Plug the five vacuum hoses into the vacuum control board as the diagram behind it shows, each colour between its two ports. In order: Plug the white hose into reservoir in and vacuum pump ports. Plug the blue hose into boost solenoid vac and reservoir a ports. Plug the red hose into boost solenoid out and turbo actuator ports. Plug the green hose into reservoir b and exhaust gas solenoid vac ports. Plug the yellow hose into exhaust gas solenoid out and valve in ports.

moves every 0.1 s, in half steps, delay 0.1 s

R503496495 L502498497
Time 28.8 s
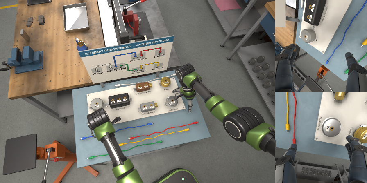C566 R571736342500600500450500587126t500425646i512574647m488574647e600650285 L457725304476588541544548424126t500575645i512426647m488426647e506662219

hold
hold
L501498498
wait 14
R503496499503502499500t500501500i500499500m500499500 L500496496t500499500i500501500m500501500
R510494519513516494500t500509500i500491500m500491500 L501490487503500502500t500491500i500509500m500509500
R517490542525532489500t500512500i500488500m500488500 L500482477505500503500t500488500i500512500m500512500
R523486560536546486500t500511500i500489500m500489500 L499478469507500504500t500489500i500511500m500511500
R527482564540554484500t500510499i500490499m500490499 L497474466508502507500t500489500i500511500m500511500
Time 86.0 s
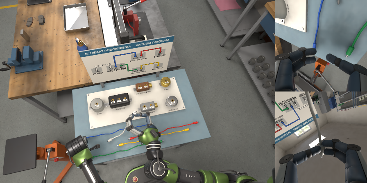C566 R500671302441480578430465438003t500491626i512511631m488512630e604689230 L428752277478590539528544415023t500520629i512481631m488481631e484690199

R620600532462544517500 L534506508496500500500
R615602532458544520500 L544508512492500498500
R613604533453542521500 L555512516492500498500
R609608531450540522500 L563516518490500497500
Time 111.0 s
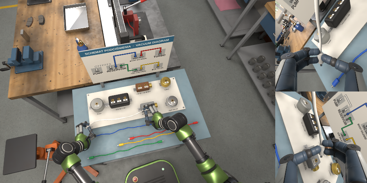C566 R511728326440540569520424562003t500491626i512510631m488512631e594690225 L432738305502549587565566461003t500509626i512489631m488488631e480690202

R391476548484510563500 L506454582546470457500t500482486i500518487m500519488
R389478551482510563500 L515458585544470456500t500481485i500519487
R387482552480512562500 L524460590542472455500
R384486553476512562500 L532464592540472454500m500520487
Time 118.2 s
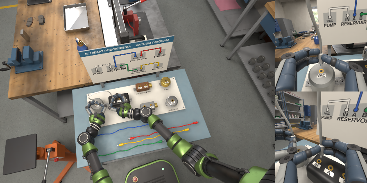C566 R465734346433505574573484567003t500491626i512510631m488512631e568697256 L439736340479501598596517521003t500509626i512489631m488488631e475701213

R486530508 L494528510496500500500
L497518505
R498510499 L500508500498500499500
hold
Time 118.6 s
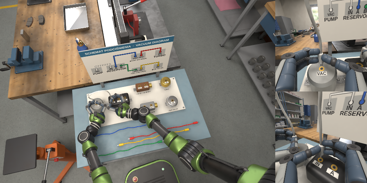C566 R462740348433505574573484567003t500491626i512510631m488512631e564695260 L438741343479503598596518520003t500509626i512489631m488488631e473700216

hold
R503498499
hold
hold
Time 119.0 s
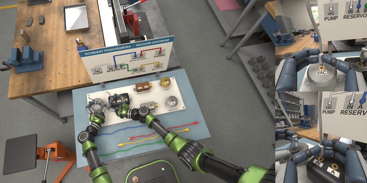C566 R462740347433505574573484567003t500491626i512510631m488512631e564695261 L438741342479504598596517520003t500509626i512489631m488488631e473700217

hold
hold
R504496498 L504496498
hold
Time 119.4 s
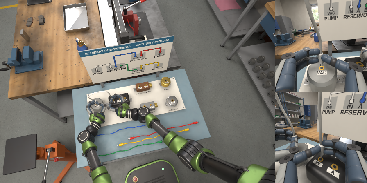C566 R462740348433505574573484567003t500491626i512510631m488512631e564695261 L438741343479504598596517520003t500509626i512489631m488488631e473700217

R504496498
hold
L503498499
hold
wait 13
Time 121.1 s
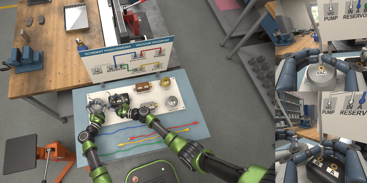C566 R462740348433505574573484567003t500491626i512510631m488512631e564695260 L438741343479504598596517520003t500509626i512489631m488488631e473700217

hold
hold
hold
hold
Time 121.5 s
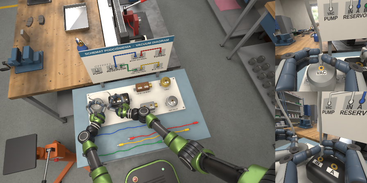C566 R462740348433505574573484567003t500491626i512510631m488512631e564695260 L438741343479504598596517520003t500509626i512489631m488488631e473700217

hold
hold
hold
hold
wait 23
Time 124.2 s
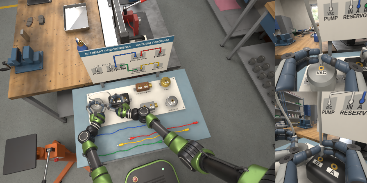C566 R462740348433505574573484567003t500491626i512510631m488512631e564695260 L438741343479504598596517520003t500509626i512489631m488488631e473700217

hold
hold
hold
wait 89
R501504498502498501500 L501504498
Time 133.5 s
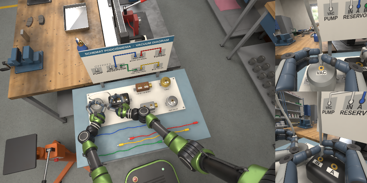C566 R462740348433505574573484567003t500491626i512510631m488512631e564695260 L438741343479504598596517520003t500509626i512489631m488488631e473700217

R499510497 L499508497497500501500
R499514497 L499512497
R500512500501500503500 L500512500
R499512502 L501510503
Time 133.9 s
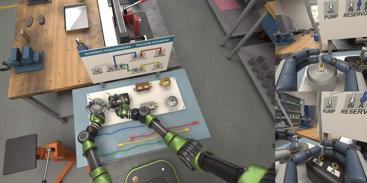C566 R462742347432504574572484567003t500491626i512510631m488512631e563694262 L438743342479505598596518520003t500509626i512489631m488488631e473700217

R499510502 L501510503
R500510500 L502510501
R502510497 L501510498
R504508498t500514490i500485490m500485491
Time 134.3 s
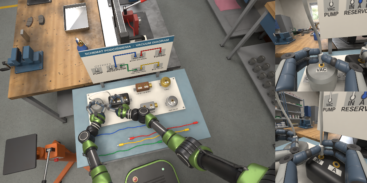C566 R462743348432503574573485567003t500491626i512510632m488512631e561693264 L437745343479505598596518520003t500509626i512489631m488488631e472700218

Rt500516488i500483488m500483489 Lt500486490i500515490m500515490
R503506499t500518486i500481487m500481488 Lt500484488i500517489m500517489
Rt500519485i500481486m500480487 Lt500482486i500518487m500519488
Lt500481485i500519487m500520487
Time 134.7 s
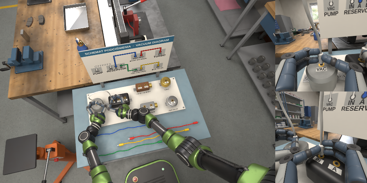C566 R462744348432503574572485567003t500491626i512510632m488512631e561692264 L438745343479504598596518520003t500509626i512489631m488488631e471699219

hold
hold
hold
hold
R503508499 L501508498
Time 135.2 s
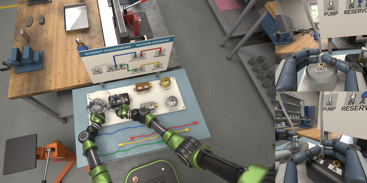C566 R462744348432503574572485567003t500491626i512510632m488512631e560692265 L438745343479505598596518520003t500509626i512489631m488488631e471699219

R504514498 L501514498
R504518498 L501518498
R503520499 L502520497
R504522498 L502520497
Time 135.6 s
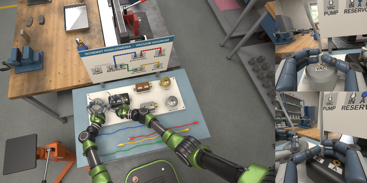C566 R462745348432503574572485567003t500491626i512510631m488512631e560692265 L438746343479504598596518520003t500509626i512489631m488488631e471699220

R504522498 L501522498
R504522498
hold
L499514497
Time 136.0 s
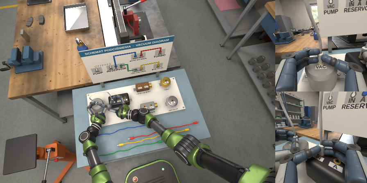C566 R462746348432503574573485567003t500491626i512510631m488512631e558691267 L438747343479504598596518520003t500508626i512489631m488488631e470699221

hold
hold
R504506498m500481488 L501504498t500482486m500520487
R501498498500500500500t500512491i500487490m500486491 L503498499t500488491i500513490m500514491
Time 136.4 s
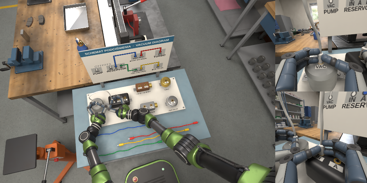C566 R462746348432503574572485567003t500491626i512511631m488512631e558690267 L438747343479504598596518520003t500508626i512489631m488488631e470699221

R502496497t500499499i500499496m500498497 L503496499500500500500t500501500i500501497m500502497
R503496495t500489504i500508499m500507500 L503496495t500511503i500492499m500493499
R509494489t500487504i500509499m500508500 L505492487t500513504i500491500m500492500
R518488478t500487505i500508500m500508501 L509488473t500513505i500492500m500492501
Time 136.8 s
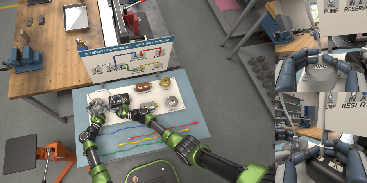C566 R462746348432503574572485567012t500486627i512515630m488515630e559692266 L438747343479505598596518520012t500514627i512485630m488485630e471699220

R537476459t500495501i500504500m500504500 L515474446t500505502i500496500m500496501
R551464444i500501500m500501500 L519464428i500499500m500499500
R546468453t500501500 L516468437i500501500
R529478470t500501500m500499500 L510480462t500499499
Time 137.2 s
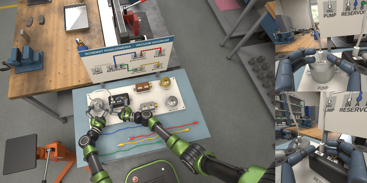C566 R467743342432503573572485567025t500478630i512520630m488520631e567697257 L439744335479505598596518520025t500522630i512480631m488480631e475701212

Rt500501500
R503498499
hold
hold
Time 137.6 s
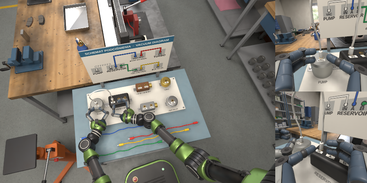C566 R469741340432503574572485567024t500479630i512520630m488519630e571699252 L440742332479505598596518520024t500521629i512481631m488480630e478702208

hold
hold
hold
R502500497 L502498497
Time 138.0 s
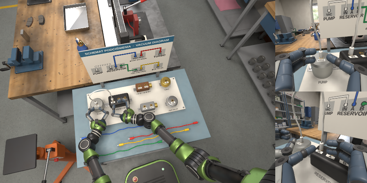C566 R469741339432503574572485567024t500479630i512520630m488519630e572699252 L440742332479504598596518520024t500521629i512481631m488480630e478702207

hold
hold
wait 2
R503492499 L501494498
R503480499e499482502 L501480498e499482502
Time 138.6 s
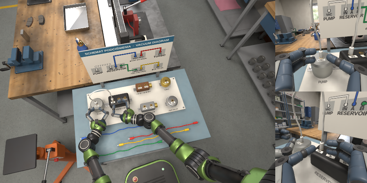C566 R469741339432503574572485567024t500479630i512520630m488519630e572699252 L440742332479504598596518520024t500521629i512481631m488480630e478702207

R503462499e499464502 L501464498e499464502
R501450498e498448503 L503452499e498450503
R502450497e498450503 L503452499e498450503
R502464497e498462503 L503464499e498464503
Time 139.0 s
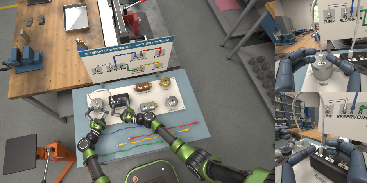C566 R469736339432503574572485567024t500479630i512520630m488519630e572695252 L440738332479504598596518520024t500521629i512481631m488480630e478698207

hold
L501492498
hold
hold
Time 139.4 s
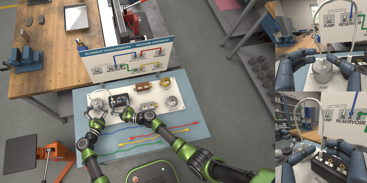C566 R469732339432503573572485567024t500479630i512520630m488519630e572690252 L440733332479504598596518520024t500521629i512481631m488480630e478693207

hold
R505500496501498498500 L501498494498502503500
R521506484508496482500 L498504480488508516500
R541514473516494465500 L492512465477516531500
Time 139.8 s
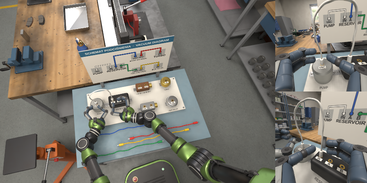C566 R469732339432503573572484568024t500479630i512520630m488519630e572690252 L440733332479505598596519519024t500521629i512481631m488480630e478693207

R558520464520494449500 L489518452469522542500
R566522462521494443500 L484520447465526549500
R569522464518492441500 L483522446460528549500
R570522467516492440500 L479524449459528548500
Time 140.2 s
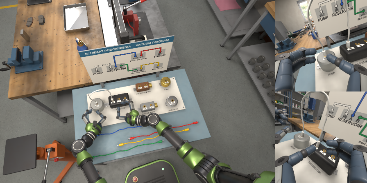C566 R478736333431514571562459567024t500479630i512520630m488519630e579693244 L438736325489517598591542503024t500521629i512481631m488480630e479693204

R570524471513492438500 L476524449457528547500
R570526471508492438500 L474524450456528544500
R569526473504492438500 L473522452454528543500
R569526473499494437500 L471524451453528542500
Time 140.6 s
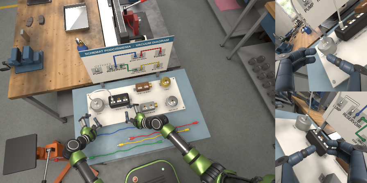C566 R488740328435532569540438567024t500479630i512520630m488519630e585694237 L435741317498537593576561477024t500521629i512481631m488480630e479693204

R571526474495494437500 L470522452451528541500
R571526474490496437500 L469524454448528537500
R571528477486496436500 L468524456445526535500
R571530477481498438500 L466526455444526532500
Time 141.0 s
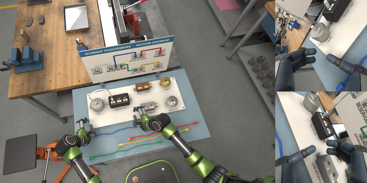C566 R500745324447554566515430570024t500479630i512520630m488519630e588694234 L430746308500561579555566449024t500521629i512481631m488480630e476693207

R570530478475498439500 L466528455443524531500
R571532477471500442500 L466530455442524529500
R571534474466502443500 L467532453440522528500
R571536474462504446500 L469532454439520525500
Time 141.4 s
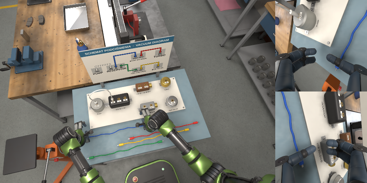C566 R512751320469576557492439578024t500479630i512520630m488519630e585694237 L424751301497582557536554424024t500521629i512481631m488480630e472692213

R568536475460506449500 L471532455440516523500
R562534476461506456500 L473530459445512519500
R551528479466506467500 L479526465454508515500
R540522484473506475500 L484520472465506512500
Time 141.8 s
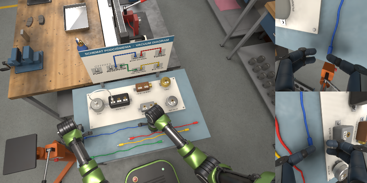C566 R523757316493592539481460590024t500479630i512520630m488519630e580693243 L419757293490595529523530408024t500521629i512481631m488480630e468690221

R525514489 L492512482477504508500
R514506492491502492500
hold
hold
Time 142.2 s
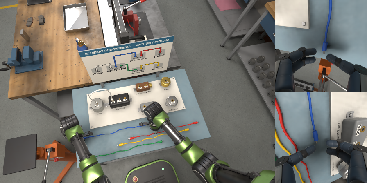C566 R527760315502595531480470593024t500479630i512520630m488519630e577692247 L417760290487598517520519404024t500521629i512481631m488480630e467688225

R501500498 L501498498
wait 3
R500500500 L500498500
R499500502
L500500500
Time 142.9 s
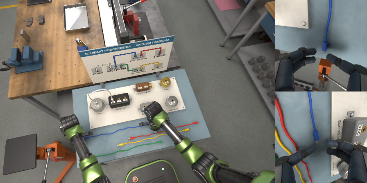C566 R527760315502595530480471593024t500479630i512520630m488519630e577692247 L417760290487598517520519404024t500521629i512481631m488480630e467688225

R500500500
hold
hold
hold
R487514490490500497500 L515514497498500499500
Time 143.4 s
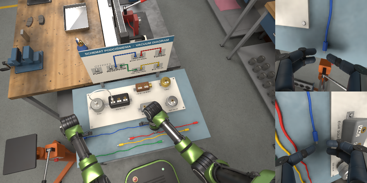C566 R527760315502595530480471593024t500479630i512520630m488519630e577692248 L417760290487598517520519404024t500521629i512481631m488480630e466688226

R474528485482500494500 L525528496497500498500
R470536485480500495500 L527538497495500497500
R478534487481500496500 L520536498
R488528493488500497500 L513528498
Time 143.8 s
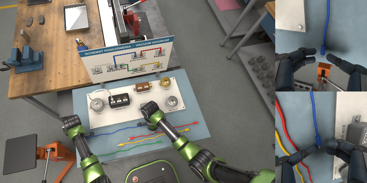C566 R524764313504597524479478595024t500479630i512520630m488519630e573691252 L419763290488598515520517404024t500521629i512481631m488480630e467688226

R496520495492500498500 L508522498498500499500
R500512496496500500500
hold
Lt500500501
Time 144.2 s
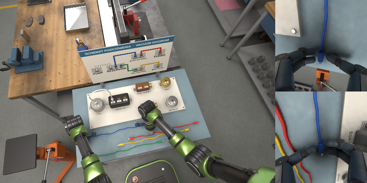C566 R522767312506598518479484596023t500480629i512520630m488519630e570689255 L421767290489598514520516403023t500521629i512481631m488480630e467688227

hold
hold
R500502500t500504501i500495500m500495500 Lt500496501i500505500m500505500
R498502499 L503502499
Rt500504501m500495500 Lt500496501i500505500m500505500
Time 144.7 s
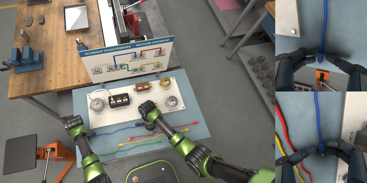C566 R522768312505598517479484596021t500481629i512519630m488519631e570689255 L421768290489598513520516403021t500519629i512482631m488481630e466687228

Rt500504501i500495500m500495500 Lt500496500i500505500m500505500
Rt500504501i500495500m500495500 Lt500496501i500505500m500505500
Rt500504500i500495500m500498500 Lt500496501i500505500m500505500
Rt500498500i500498500m500501499 Lt500500501i500501500m500501500
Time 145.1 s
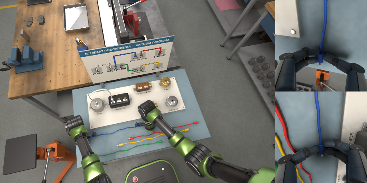C566 R522768312505598517479484596009t500487629i512513630m488513631e570689255 L421768290489598514520516403009t500513629i512488631m488487631e466687228

Rt500508495i500494497m500493496 Lt500492494i500507496m500507496
Rt500517487i500487492m500485491 Lt500483486i500513491m500514491
Rt500520484i500485490m500483490 Lt500478481i500518487m500518488
Rt500515490i500487492m500486492 Li500520487m500519488
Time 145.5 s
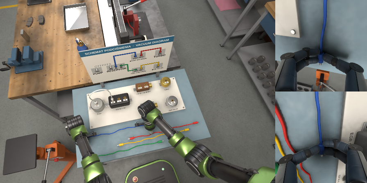C566 R522768312505598517479484596005t500490627i512512631m488512630e570689255 L421768290489598514520516403005t500510627i512489631m488488630e466688228

Rt500513492 Lt500483487i500518488m500518489
L501498498t500486491i500515491m500515491
Lt500487492i500514491m500514492
R503498499
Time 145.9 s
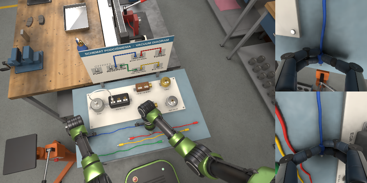C566 R522768312505598517479484596004t500491626i512512631m488512630e570689255 L421768290489598514520516403003t500509625i512489631m488488630e467688227

hold
hold
hold
R504480505504498505500 L505480499514498499500
R508462514510496510500 L510460499527496497500
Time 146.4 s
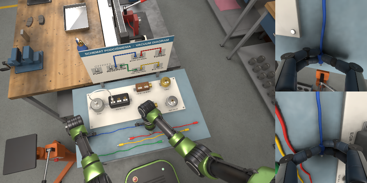C566 R522768312505598517479484596004t500491626i512512631m488512630e570689255 L421768290489598514520516403003t500509626i512489631m488488630e466687228

R519442532515494518500 L523436504544492496500
R530428548518494524500 L539420513556490495500
R544420565520494530500 L557410526563488495500t500486491i500515491m500515492
R554418578520494533500 L571406537566486494500t500484489i500517489m500516490
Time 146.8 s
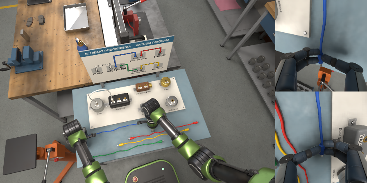C566 R524760317497597524478476595004t500491626i512512631m488512630e574691252 L423760291490594532524534409003t500509626i512489631m488488630e472691217

R559418585519496534500t500514491i500486491m500485491 L581406547565484491500t500482487i500518488m500518489
R561420591519496534500t500515490i500485491m500484491 L585408554564482489500t500482486i500519487m500519488
R558420591518498536500t500516489i500484490m500483490 L585410556565478487500
R555422592516498537500t500516488i500483489m500482489 L587412557564476486500
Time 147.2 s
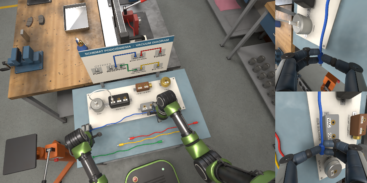C566 R532747330478592533481463591004t500491626i512512631m488512630e580692250 L435745299489578562533562429003t500509626i512489631m488488630e481694203

R546422592514498540500t500518486i500481488m500481488 L585412556563474483500
R540422590511498541500 L584414558563474483500
R529422586509500544500 L577416559562470481500
R517424582506500545500 L573418558561468478500
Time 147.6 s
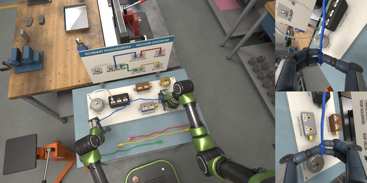C566 R539735345458582539489453587004t500492626i512512631m488512630e583691255 L449731309483554583547578459003t500509626i512489631m488488630e487693192

R503426575503502546500 L564420558558466476500
R489428570502502548500 L557424556556464475500
R476432562499502550500 L551426555555464472500
R464434558496502551500 L549430556554462471500
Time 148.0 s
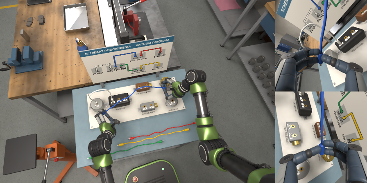C566 R540723358440568542503450586004t500492626i512512631m488512630e585688265 L459717319471528592561579495003t500509626i512489631m488488630e487693186

R454436552492504553500t500517487i500483488 L544434556551462467500
R444440544489504554500t500514490i500485490m500484491 L543438557548462465500
R437444537487504555500t500514491i500486491m500485491 L539444560547462463500
R429448531487504555500t500516489i500484490m500483490 L540448563544462461500t500483487i500518488m500518489
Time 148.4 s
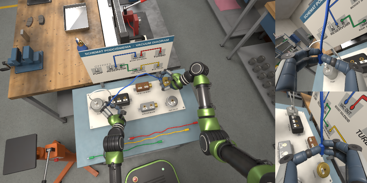C566 R533712367423549541518456588004t500491626i512512631m488512630e586684274 L465706329454509588570564530003t500509626i512489631m488488630e484693188

R425452526485504554500t500518486i500482488m500481488 L539454564542464460500t500486490i500515490m500515491
R421458521481504553500t500517488i500483489m500482489 L538460566538466458500t500487492i500514491m500514492
R419464516479504552500t500518486i500481488m500480488 L539470569537468457500
R419470513477504551500 L537476572535468456500
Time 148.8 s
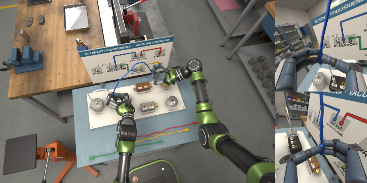C566 R521704372412528539531471591004t500492626i512512631m488512630e584681280 L471698339437502578572539558003t500509626i512489631m488488630e484694199

R438480508481504540500i500481487 L530482556527476465500
hold
hold
hold
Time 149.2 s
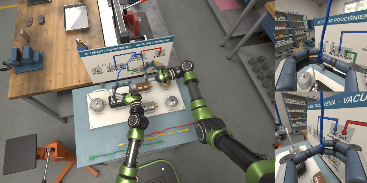C566 R510700375408511539538489592004t500491626i512512631m488512631e581678284 L475695349427504568568514572003t500509626i512489631m488488630e487693213

L500498496501500498500
R498496496
hold
hold
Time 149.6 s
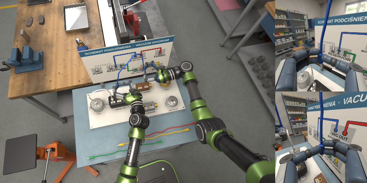C566 R510700374408510539538490592004t500491626i512512631m488512631e581678284 L476695349427504568568512573003t500509626i512489631m488488630e487692213

hold
R498498496 L498498496
R496498495
hold
